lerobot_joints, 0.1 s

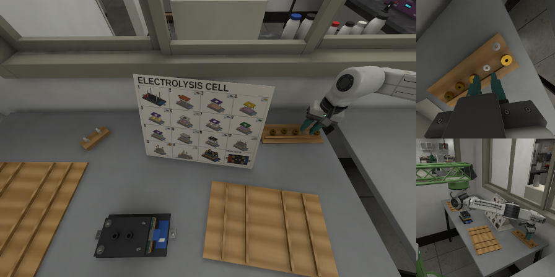R joints 54 91 -119 67 -76 64 -147, 862 -203 51, -1 1 -100, -40 -92 0, 25. Torso joints 472. Base. Camera 511 197 528, 52 2 -85, 3 -100 0
{"j1.pos": 54.3, "j2.pos": 91.1, "j3.pos": -119.1, "j4.pos": 67.4, "j5.pos": -76.3, "j6.pos": 64.2, "j7.pos": -146.8, "grip.pos": 26, "t1.pos": 472.0, "forward.pos": 0.0, "left.pos": 0.0, "turn_left.pos": 0.0}

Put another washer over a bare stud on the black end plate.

{"j1.pos": 53.5, "j2.pos": 90.3, "j3.pos": -118.9, "j4.pos": 63.9, "j5.pos": -76.0, "j6.pos": 64.6, "j7.pos": -149.1, "grip.pos": 26, "t1.pos": 472.0, "forward.pos": 0.0, "left.pos": 0.1, "turn_left.pos": 0.0}
